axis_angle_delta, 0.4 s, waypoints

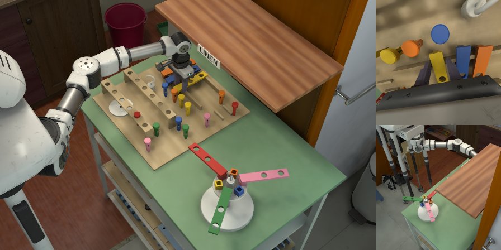R 873 188 47, 1 0 -100, 0 100 0, 38. Camera 84 -879 1411, 39 50 -77, 80 -60 1

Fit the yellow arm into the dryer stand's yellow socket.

position: 0.0 0.2 0.5; rotation: -0.88 -0.47 0.00 1.6; gripper: 0.0
